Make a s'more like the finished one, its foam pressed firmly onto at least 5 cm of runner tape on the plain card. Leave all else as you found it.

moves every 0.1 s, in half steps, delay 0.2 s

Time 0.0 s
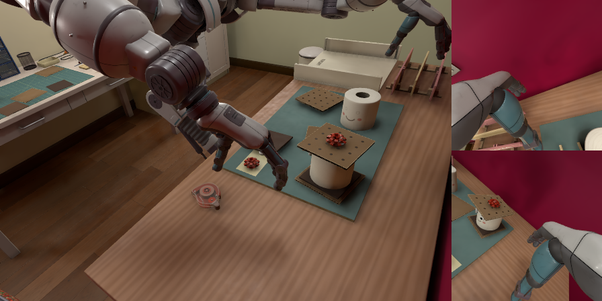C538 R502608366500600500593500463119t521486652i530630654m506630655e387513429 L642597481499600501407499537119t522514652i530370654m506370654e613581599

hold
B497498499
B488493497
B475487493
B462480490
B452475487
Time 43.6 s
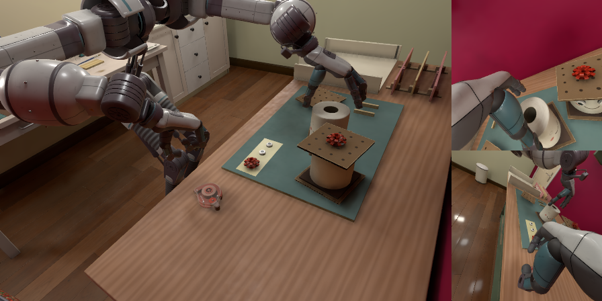C538 R461626407500600500588501547018t524531633i525585635m509554593e330558409 L569614442508600497405509530119t521515651i530368653m506368654e553581565

L497540503
L500548500
L500546500502500501500
L500534500
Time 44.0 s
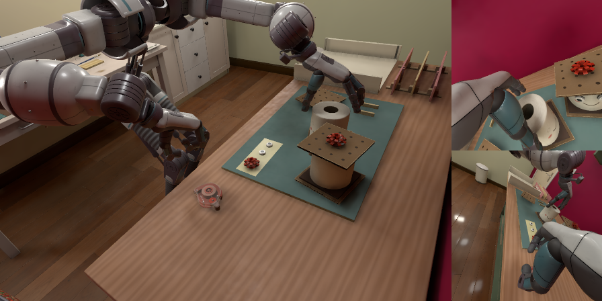C538 R461626407500600500588500547018t524531633i525585635m509554593e330558409 L568619442508600497405509530119t521515651i530368653m506368654e553583565

L500516500
hold
hold
Lt500499501i500502501m500502501
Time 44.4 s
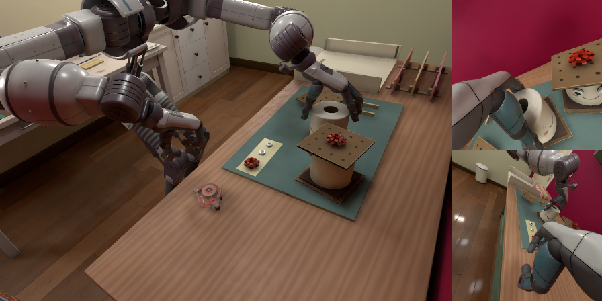C538 R461626407500600500588500547018t524531633i525585635m509554593e330558409 L568625442508600497405508530119t521515651i530368653m506368654e552587565

Lt500495502i500505502m500505501
Lt500492502i500501500m500508500
Lt500498501m500510500
Lt500502499m500510500
L498502499500500500500m500510501
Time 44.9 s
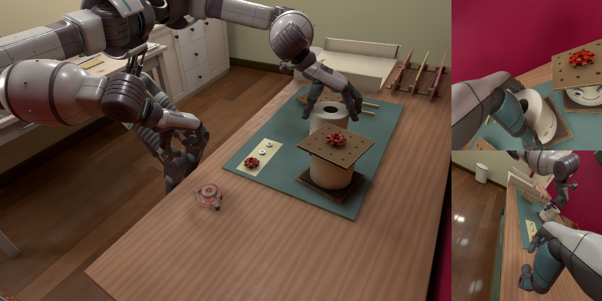C538 R461626407500600500588500547018t524531633i525585635m509554593e330558409 L569625442508600497405508530119t521512652i530369653m506373654e552587566

Lm500511500
Lt500491503i500501501m500499500
Lt500486504i500503501m500498500
Lt500483504i500505501m500499500
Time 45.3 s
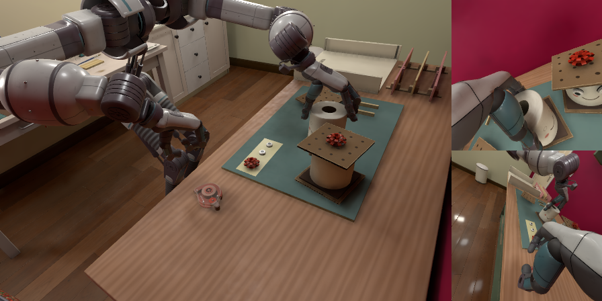C538 R461626407500600500588500547018t524531633i525585635m509554593e330558409 L568625442508600497405509530116t521515651i530372654m506384655e552587566

L503500499t500487503i500506502m500505500
L503494499t500490502i500506502m500506500e504488502
L502486501500506500500
L502482501500522500500i500507502
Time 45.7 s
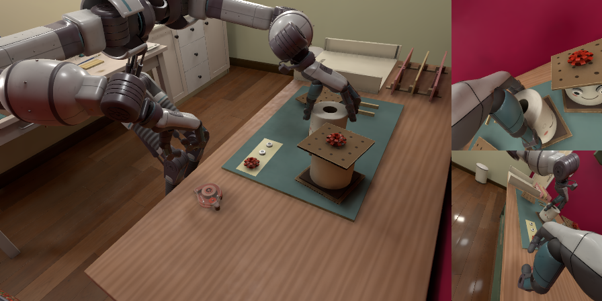C538 R461626407500600500588500547018t524531633i525585635m509554593e330558409 L568625442508600497405508530110t521507654i530373654m506381654e552587565

L502480501500538500500
L502484501502550501500
L502486501502556501500e516492552
L502494501499560502500e514494549
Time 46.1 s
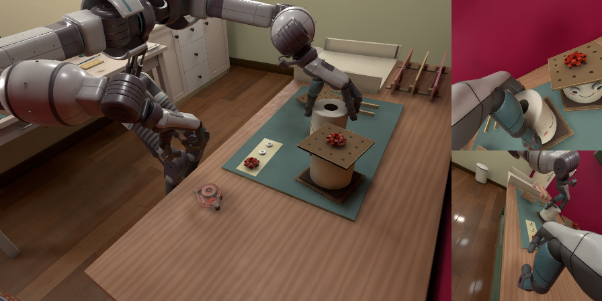C538 R461626407500600500588500547018t524531633i525585635m509554593e330558409 L569623442508600497408508538107t521506654i530374655m506383655e554585569

L504500500499560502500
L502508501497558501500
L503508499497558501500
L502510501497556501500e505504530
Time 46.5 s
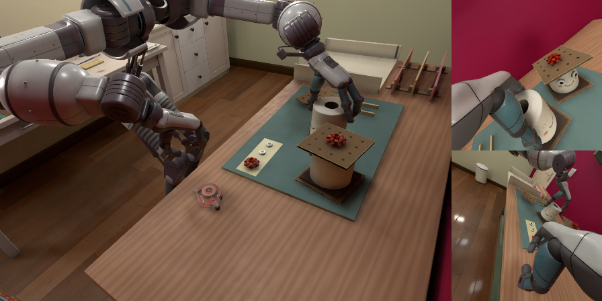C538 R461626407500600500588500547018t524531633i525585635m509554593e330558409 L569621442506600496433507574106t521506654i530375655m506383655e557584578

L502508501497550501500
L500514500497532501500
L500516500499516502500
L500512500t499494501
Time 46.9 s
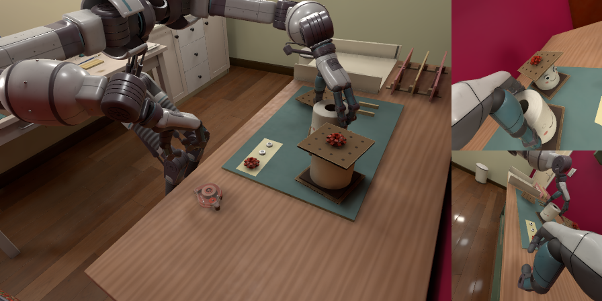C538 R461626407500600500588500547018t524531633i525585635m509554593e330558409 L569623442503600493465508593106t521506654i530375655m506383655e558585584

L500506500
hold
hold
hold
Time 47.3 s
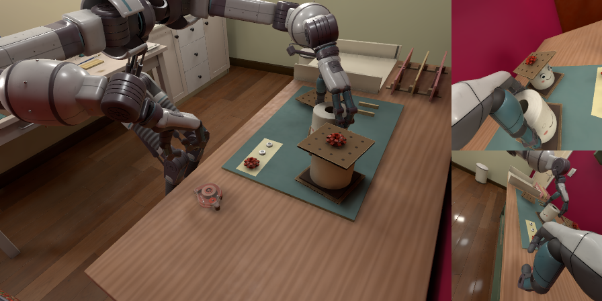C538 R461626407500600500588500547018t524531633i525585635m509554593e330558409 L569625442502600492471508595106t521505654i530375655m506384655e557586584

Lt500497500i500502500m500502500
Lt501500500i499500500m500500501
Lt500501500i500499500m500499500
Li500499500m500499500
Lt500501500i501500500
Li501500500m500499500
Lt500503500i500496498m500495500
Lt501507498i500487494m500489500
Lt501508498i500486493m500488499
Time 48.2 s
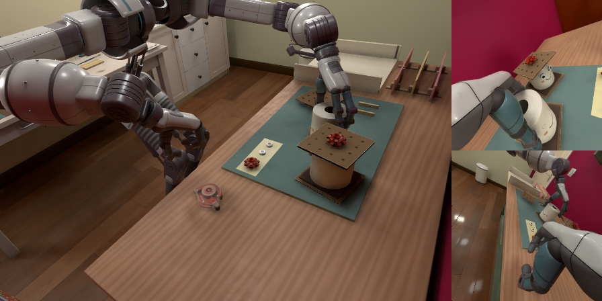C538 R461626407500600500588500547018t524531633i525585635m509554593e330558409 L569625442502600492471508595111t521509653i530373654m506382655e557586584

Lt501507498i500486492
Lt500501500i500494497
Li500504501
L500494500t500498501i500507504
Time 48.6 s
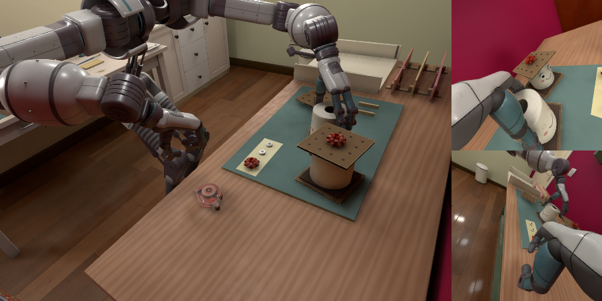C538 R461626407500600500588501547018t524531633i525585635m509554593e330558409 L569626442502600492471508595119t521517651i530364651m506370654e557586584

L500484500i500507503
L500464500i500505502
L500444500
L500440500e506466496
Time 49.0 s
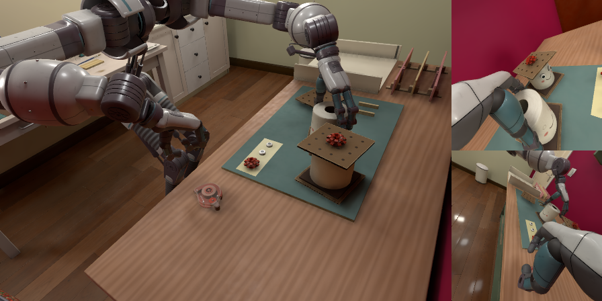C538 R461626407500600500588501547018t524531633i525585635m509554593e330558409 L569625442502600493471508595119t521516651i530366652m506369654e558586584

L500452500e505470498
L500474500
hold
hold
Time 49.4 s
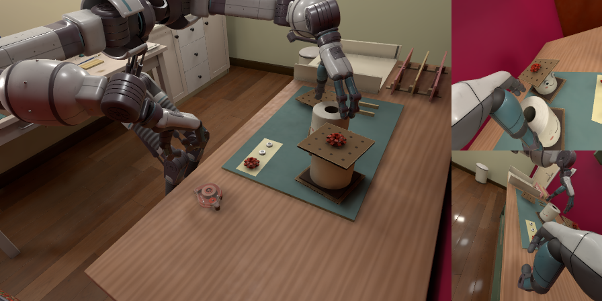C538 R461626407500600500588500547018t524531633i525585635m509554593e330558409 L569615442502600493471508595119t522515651i530368652m506369654e559580584

hold
L500500500
R502500501 Lt500498501i500501501m500502501
R510502506500494500500 L507494499500504500500t500494502i500504502m500505501
R524506514500486500500 L517492496501512498500t500491502i500508502m500508500
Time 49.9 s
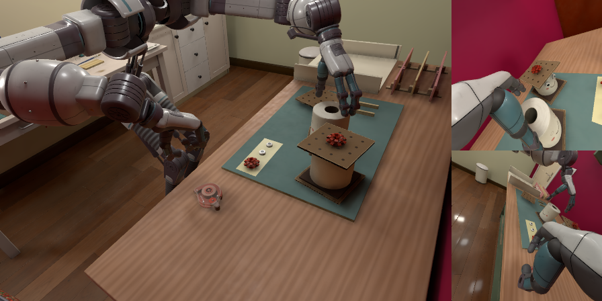C538 R461626407500600500588501547018t524531633i525585635m509554593e330558409 L569613442502600493471508595119t522516651i530368652m506369654e559579583

R550514527500472500500 L532494489504530500500t500490501i500510501m500510500
R575520537500460500500 L545502486509548499500t500490500i500510500m500510500
R595526547500450500500 L553504481511558500500t499490500i500507499m500511500
R602528552500446500500 L552504483508558501500t499490500i500507499m500511500
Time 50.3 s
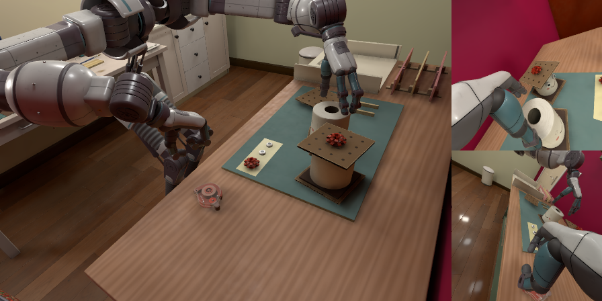C538 R466627410500600500583500555018t524531633i525585635m509554593e336559405 L572612441502600494480507598108t522506654i529378656m506377654e558579581

R605526556500444500500e649528453 L540502486506546500500t500489500i500508500m500511500
R604524558500444500500 L527500492504530500500t500489500i500509500m500510500
R604522558500444500500 L512498496503514499500t500497500i500510500m500505500
R602528557499444502500 L506500500t500497500i500505500m500504500
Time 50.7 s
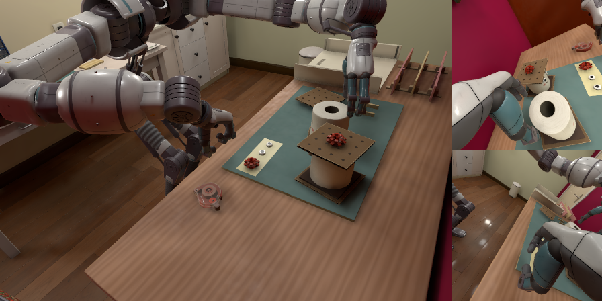C538 R485633420500600500558500581018t524531633i525585635m509554593e362566395 L582612438499600499518501598083t521493653i529389655m506391654e555577568

R605528556500444500500 Lt500498500i500504500
R605526556500444500500e667526508 Lt500497500
R597524553498448499500 L500500500i500503500m500501500
R584520547498454499500 Lt500500499i501501500
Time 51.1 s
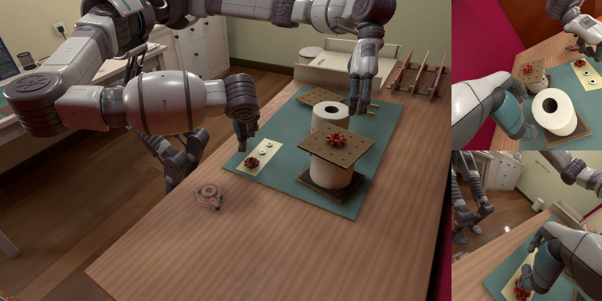C538 R506638431500600500523500597018t524531633i525585635m509554593e395572391 L583612438500600500524500597069t521487653i529397655m506398654e554577565

R561516536498466499500 Lt500499500
R539510520498478499500
R519504508498490499500
hold
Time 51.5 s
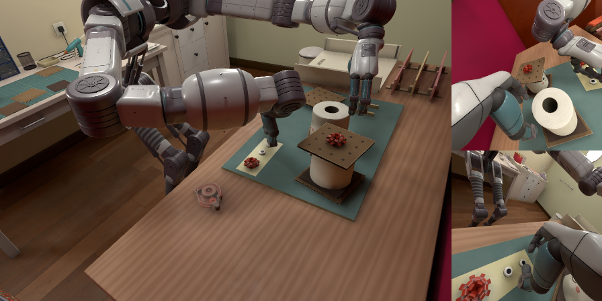C538 R523642441500600500490500600018t524531633i525585635m509554593e422577395 L583612438500600500524500597066t521486653i530399655m506399655e554576565

hold
hold
hold
R496510500 L503514499
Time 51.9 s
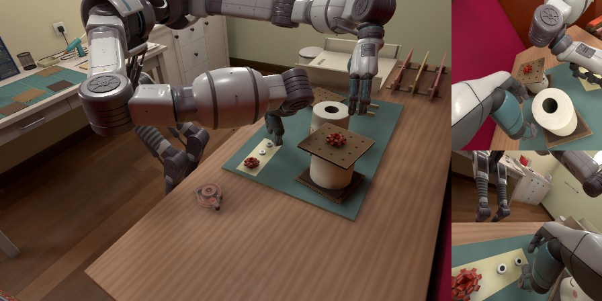C538 R525642441500600500486500599018t524531633i525585635m509554593e426577396 L583612437500600500524500597066t521485653i530399655m506399655e554576565

R489522500 L503528499
R486536498e490508498 L501546498
R488540497e492508499 L500552500
R492534499 L499554502
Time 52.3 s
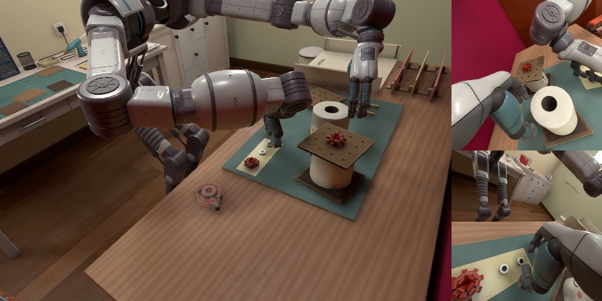C538 R524645441500600499486500599018t524531633i525585635m509554593e425578396 L584616437500600500524500597066t521485653i530399655m506399655e554578565

R497526501 L499546502e499518508
R500516500 L493530501
Ri500501502 L491520501
L496510500
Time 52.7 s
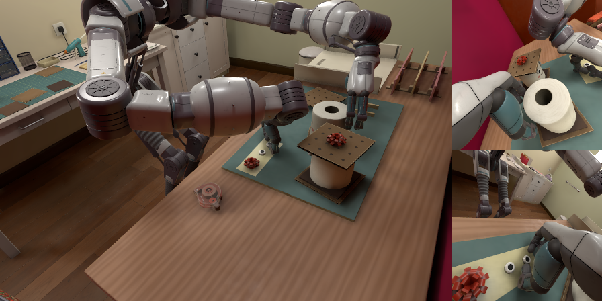C538 R523650441500600500486500599018t524531633i526585633m509554593e424580396 L583625438500600500524500597066t521485653i530399655m506399655e553583565

Rt500500501i499501503 L500506500
hold
Ri499501504 Li499500500
Ri499502504
